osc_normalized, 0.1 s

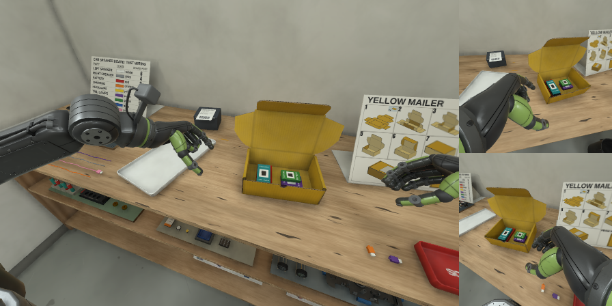R 419 -233 201, -6 63 -77, 100 9 0, 37, tips 16 21 125, 20 72 125, 4 72 125, -12 73 122, -27 75 109. L 403 179 202, 6 -64 -77, -100 -9 -1, 53, tips 15 0 124, 15 -93 126, 6 -43 74, -10 -40 66, -21 -39 60. Base. Head 16 39. Camera 99 25 483, 75 22 -63, 28 -96 0

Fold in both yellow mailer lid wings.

[0.015, -0.008, -0.008, 0.002, 0.004, 0.000, 0.24, 0.000, 0.000, 0.000, 0.000, 0.000, 0.000, 0.000, 0.000, 0.000, 0.000, 0.000, 0.000, 0.000, 0.000, 0.000, 0.015, -0.008, -0.005, 0.002, 0.004, 0.000, -0.11, 0.000, 0.000, 0.000, 0.000, 0.000, 0.000, 0.000, 0.000, 0.000, 0.000, 0.000, 0.000, 0.000, 0.000, 0.000, 0.032, -0.024, 0.012, 0.000, 0.000]
